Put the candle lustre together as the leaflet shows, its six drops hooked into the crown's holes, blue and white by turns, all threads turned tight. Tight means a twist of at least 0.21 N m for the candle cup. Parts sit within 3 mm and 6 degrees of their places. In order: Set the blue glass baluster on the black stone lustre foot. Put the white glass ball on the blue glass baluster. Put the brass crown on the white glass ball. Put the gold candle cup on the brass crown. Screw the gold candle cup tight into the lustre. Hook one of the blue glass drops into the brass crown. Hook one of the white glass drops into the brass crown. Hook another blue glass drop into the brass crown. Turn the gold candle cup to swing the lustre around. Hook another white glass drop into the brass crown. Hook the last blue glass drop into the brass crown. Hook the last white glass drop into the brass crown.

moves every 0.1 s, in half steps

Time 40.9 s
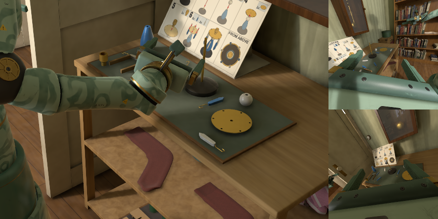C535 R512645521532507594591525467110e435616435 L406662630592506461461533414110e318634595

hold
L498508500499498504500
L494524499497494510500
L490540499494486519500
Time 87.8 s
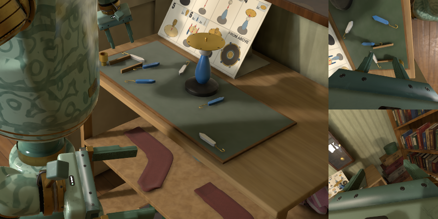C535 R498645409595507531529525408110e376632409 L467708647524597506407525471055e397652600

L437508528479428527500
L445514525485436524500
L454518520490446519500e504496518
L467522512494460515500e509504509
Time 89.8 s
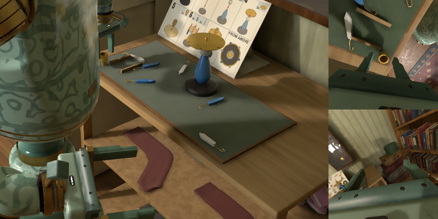C535 R498645409595507531529525408110e376632409 L452724652500600499437500422055e402654604

L500526500
L500512500
hold
hold
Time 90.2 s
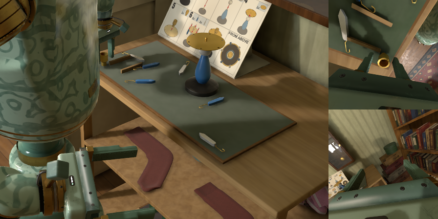C535 R498645409595507531529525408110e376632409 L452728652500600499437500422055e403656603

L500498500500500500460
L500500500500500500460
L500500500500500500463
hold
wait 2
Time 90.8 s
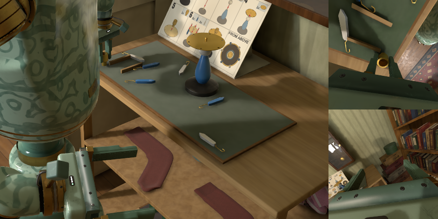C535 R498645409595507531529525408110e376632409 L452727652500600499437500422030e403655603

L502484500
L504464501498500498500
L509442505496504497500
L515426508491508493500e488470532
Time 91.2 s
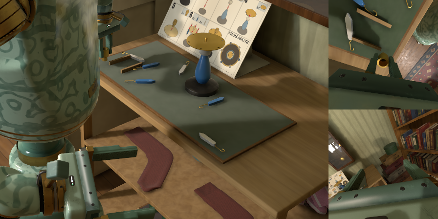C535 R498645409595507531529525408110e376632409 L453721653502600498436500423029e401653606

L528412514484516486500
L539408519479522481500
L547412520477524477500
L551422520477524475500e516466560
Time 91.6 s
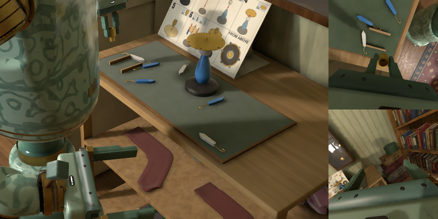C535 R498645409595507531529525408110e376632409 L460703656513598485426499432029e400644617

L558430511483526476500
L567436501487526479500
L581440485496526484500
L593444472502526488500e540490543
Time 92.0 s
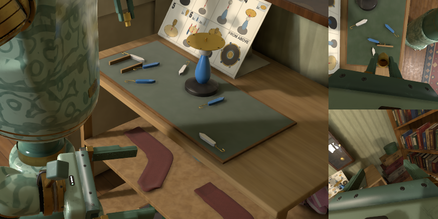C535 R498645409595507531529525408110e376632409 L474689657523593472415505447029e405638628

L598450459507526493500e546494542
L598458451510524499500e555488547
L598464445514522502500e563480552
L597468443517520504500e576476555
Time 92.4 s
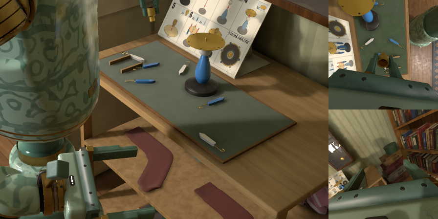C535 R498645409595507531529525408110e376632409 L495680647520595476407510463029e417636638

L595472441517520506500e588468557
L597474441519520508500e607456559
L595478441519520510500e620446553
L593482441517520510500
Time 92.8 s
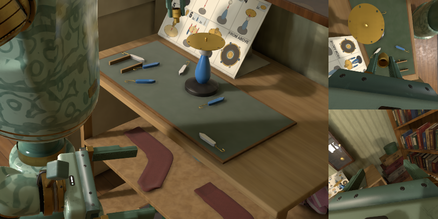C535 R498645409595507531529525408110e376632409 L515675635511599487403508479029e438627650

L589486444515518510500
L580494449515516510500
L567502459511514507500
L551510471509510505500
